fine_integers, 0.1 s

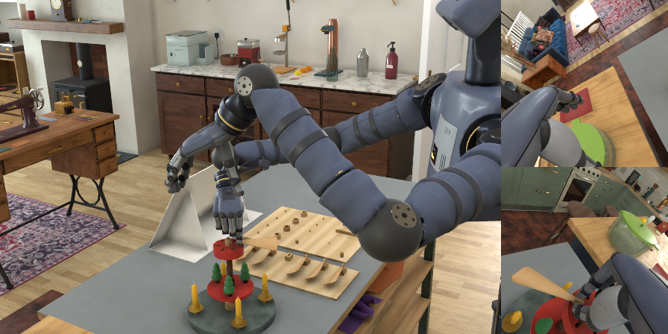R 576 -147 223, -8 10 -99, -2 99 10, 1, tips 15 33 124, 16 53 126, 7 44 68, -10 42 61, -22 40 55. L 610 225 521, 0 0 -100, -94 34 0, 96, tips 15 12 123, 21 -106 124, 4 -106 125, -13 -107 122, -28 -104 102. Base. Camera 511 1235 930, 2 -94 -35, -100 -1 -3
57642,-14696,22263,406,-30589,-1516,94,1485,3268,12435,1630,5320,12601,654,4403,6772,-1018,4155,6057,-2189,3967,5469,61014,22519,52146,18004,-25730,29,9600,1509,1200,12309,2107,-10566,12423,401,-10620,12530,-1251,-10690,12154,-2812,-10438,10221,0,0,0

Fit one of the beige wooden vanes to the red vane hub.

57670,-14682,22257,406,-30590,-1517,666,1485,3368,12435,1530,5920,12601,654,4403,7272,-1018,3955,6356,-2089,3867,5669,61039,22527,52134,18003,-25730,26,9600,1509,1198,12309,2107,-10566,12423,401,-10619,12530,-1251,-10691,12154,-2812,-10438,10221,-2,-22,0
